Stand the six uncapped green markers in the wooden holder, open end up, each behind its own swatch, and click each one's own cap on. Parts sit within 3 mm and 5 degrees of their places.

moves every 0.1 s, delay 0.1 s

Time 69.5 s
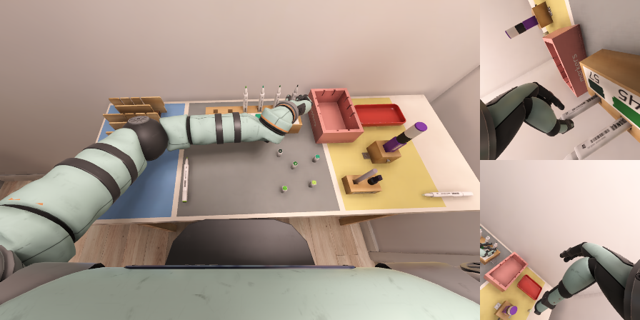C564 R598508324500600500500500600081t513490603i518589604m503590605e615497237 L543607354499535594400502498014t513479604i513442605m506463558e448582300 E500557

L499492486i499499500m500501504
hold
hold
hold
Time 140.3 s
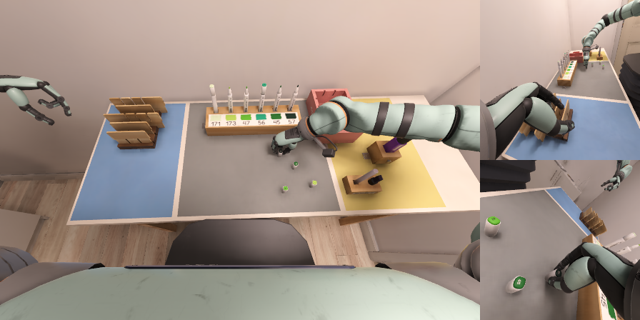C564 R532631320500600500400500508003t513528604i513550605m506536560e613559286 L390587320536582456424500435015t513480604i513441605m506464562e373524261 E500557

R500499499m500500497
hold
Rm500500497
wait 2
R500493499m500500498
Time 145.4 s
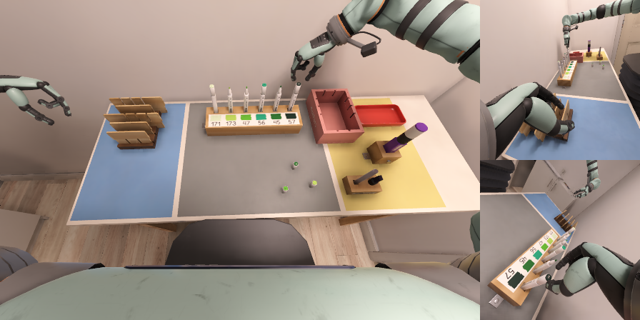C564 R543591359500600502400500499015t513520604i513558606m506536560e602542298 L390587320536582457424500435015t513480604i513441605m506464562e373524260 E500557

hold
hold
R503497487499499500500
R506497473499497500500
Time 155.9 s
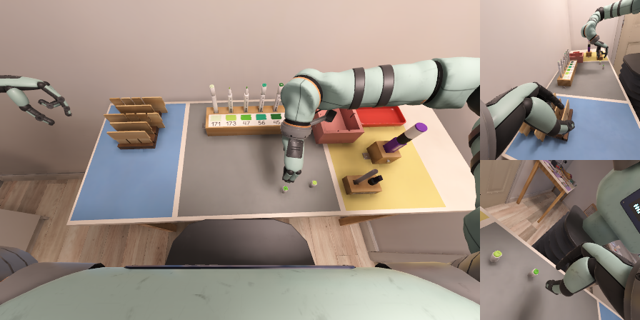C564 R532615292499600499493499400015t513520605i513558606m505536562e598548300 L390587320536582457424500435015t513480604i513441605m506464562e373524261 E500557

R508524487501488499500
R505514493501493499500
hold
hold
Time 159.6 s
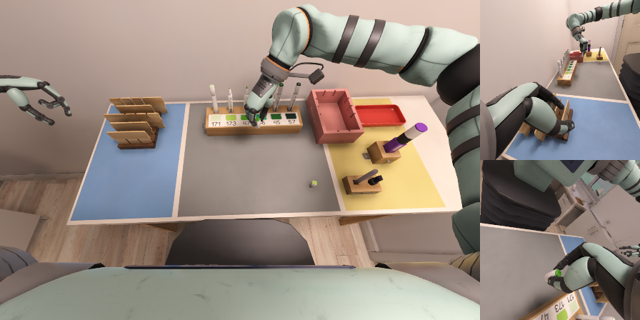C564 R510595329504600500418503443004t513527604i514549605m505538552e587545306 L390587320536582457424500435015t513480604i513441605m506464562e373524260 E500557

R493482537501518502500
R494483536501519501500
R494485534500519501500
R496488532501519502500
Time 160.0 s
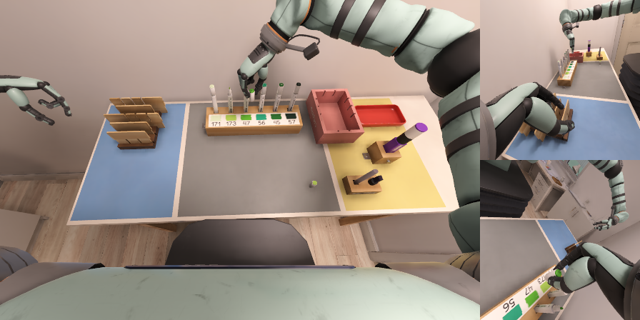C564 R506587345502600499405501469004t513527604i514549605m505538552e581542308 L390587320536582457424500435015t513480604i513441605m506464562e373524260 E500557

R497493529501518502500
R499502523501516502500
R500509515501513502500
R501508507500507501500
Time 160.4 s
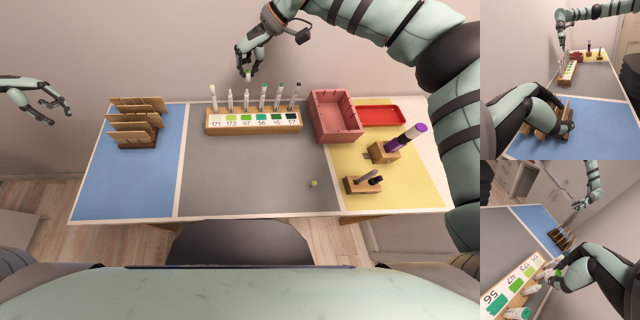C564 R504586357499600499400499494004t513527604i514549605m505538552e578544309 L390587320536582457424500435015t513480604i513441605m506464562e373524260 E500557

R501502501501502500500
R501499499
hold
Rt502511497
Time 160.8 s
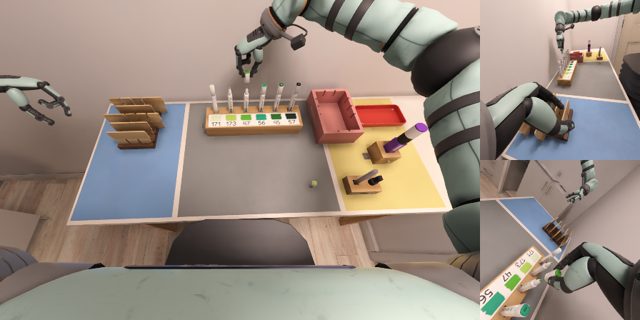C564 R504588359498600500400498498004t513527604i514549605m505538552e578544309 L390587320536582457424500435015t513480604i513441605m506464562e373524260 E500557

R501500498
R502503497
R502505497501500501500
R502507498
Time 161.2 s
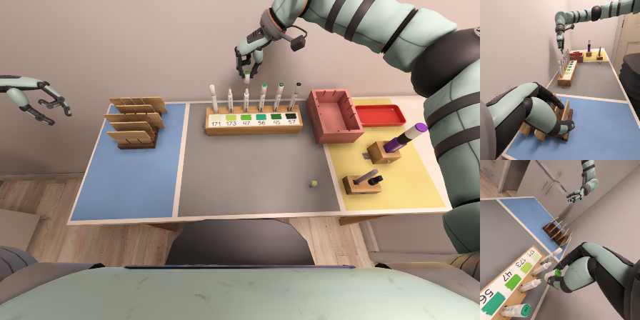C564 R504589358498600500400498498004t514527604i514549605m505538552e579545308 L390587320536582456424500435015t513480604i513441605m506464562e373524260 E500557

R501510498
R501512498
R501513499
R501513499
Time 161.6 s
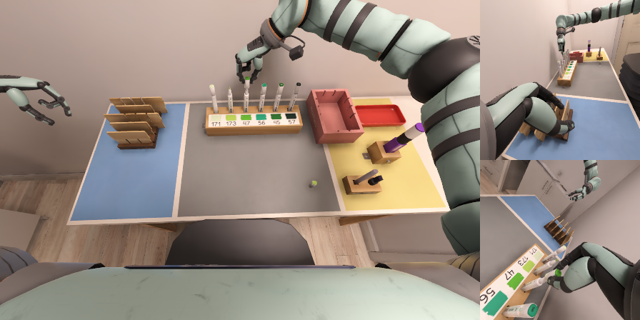C564 R505594358497600500400497498004t514527604i514549605m505538552e579549308 L390587320536582457424500435015t513480604i513441605m506464562e373524260 E500557

R501510499
R501506499
R501502498
hold
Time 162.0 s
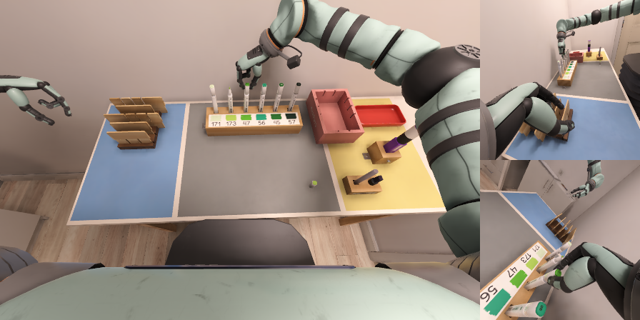C564 R504599358497600500400497498004t514527604i514549605m505538552e579551308 L390587320536582456424500435015t513480604i513441605m506464562e373524260 E500557

hold
hold
R501499499t501506498i500495498
R501500499t500499500i500499500
Ri500501500
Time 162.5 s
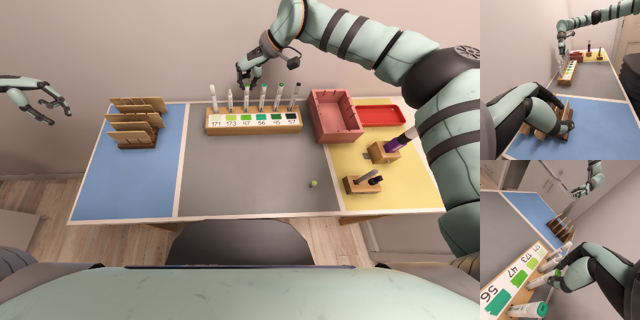C564 R504599358498600500400498498004t514527604i514550605m505538552e579551308 L390587320536582457424500435015t513480604i513441605m506464562e373524260 E500557

Rt500498500i500501500
Rt500498500i500502500
R501497499t500497500i500503500
R501492499t500494500i500507500m500499504
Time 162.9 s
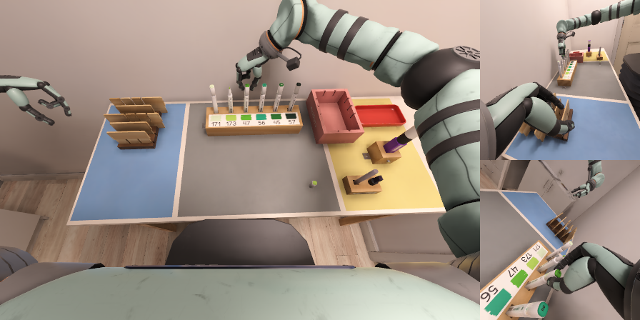C564 R504599358498600500400498498008t514524605i514551606m505538552e579551308 L390587320536582456424500435015t513480604i513441605m506464562e373524260 E500557

R501486498t499496500
R501480498i499505500m500498506
R501477499m500500505
R501484499m500500505
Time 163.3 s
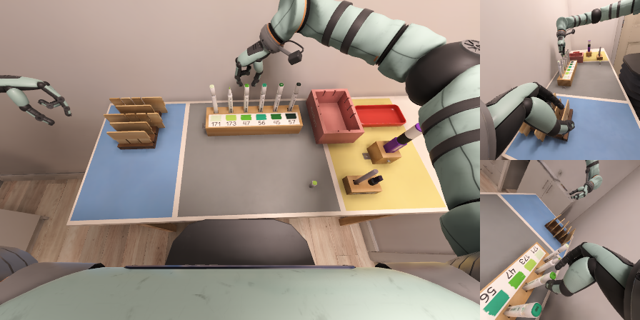C564 R504593358498600501400498498014t513520605i513558606m505536558e579547308 L390587320536582456424500435015t513480604i513441605m506464562e373524260 E500557

Rm500501503
Rm500500502
hold
R502497497500498500500m500500501
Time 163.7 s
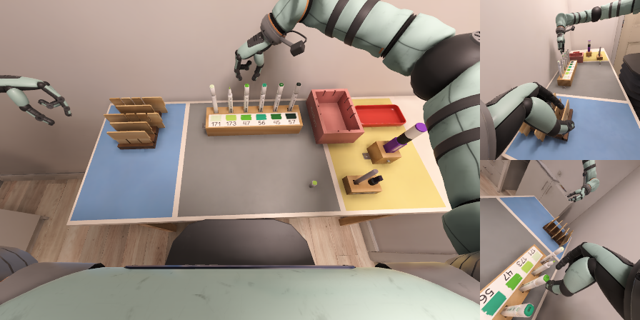C564 R504591358498600500400498498015t513520605i513559606m505536562e579546308 L390587320536582456424500435015t513480604i513441605m506464562e373524260 E500557

R509494489500493500500
R516491480500487500500
R523496472499483500500
R527502466499481500500
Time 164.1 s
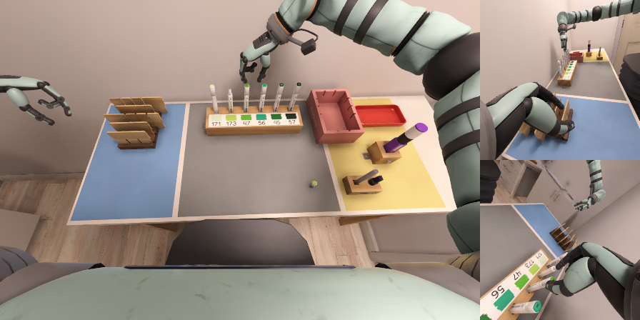C564 R511589351498600500402498481015t513520605i513559606m505536562e586545306 L390587320537582457424500435015t513480604i513441605m506464562e373524260 E500557

R529507463499481500500
R531511462499481500500
R531513461499480500500
R531515460500480500500
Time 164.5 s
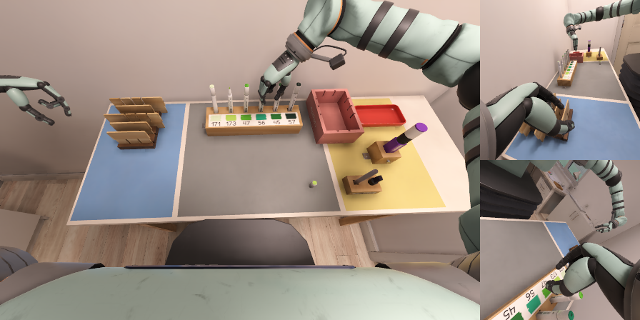C564 R523593335497600499412497454015t513520605i513559606m505536562e598546300 L390587320536582456424500435015t513480604i513441605m506464562e373524260 E500557

R531516461500481499500
R531517462499481499500
R529517463499480500500
R529518463499480499500
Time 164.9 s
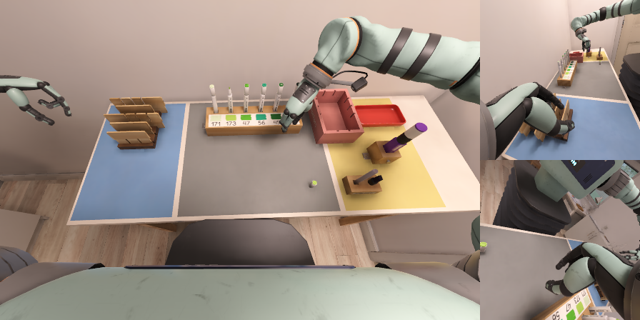C564 R536601319498600499429498430015t513520605i513559606m505536562e608546293 L390587320536582457424500435015t513480604i513441605m506464562e373524261 E500557

R528518465500481499500
R526519466500481499500
R524518468500480499500
R522518471500480499500
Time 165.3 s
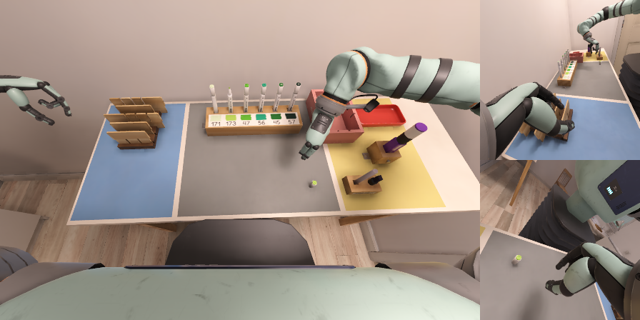C564 R547609304499600500452499412015t513520605i513559606m505536562e614546287 L390587320536582457424500435015t513480604i513441605m506464562e373524261 E500557

R521518474500481499500
R518518476500481500500
R514519481500483500500
R510518486500485499500
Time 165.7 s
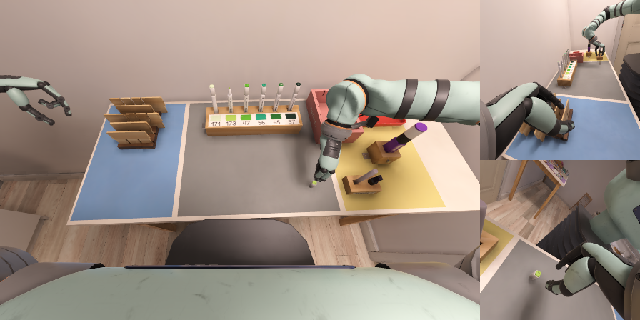C564 R555618295499600500478500403015t513520605i513559606m505536562e616547285 L390587320536582457424500435015t513480604i513441605m506464562e373524261 E500557

R506511492500491499500
hold
hold
hold
R499509499500504500500
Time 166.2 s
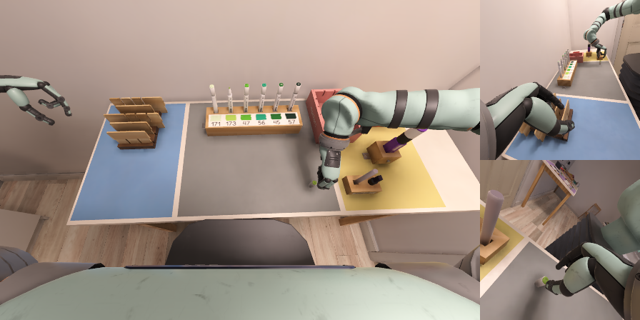C564 R556621293500600500486500401015t513520605i513559606m505536562e615548286 L390587320536582456424500435015t513480604i513441605m506464562e373524261 E500557

R498518500501509500500
R499520500501510500500
R501517499500509500500t500503500i500496500
R501512499500507500500t500505500i500494500
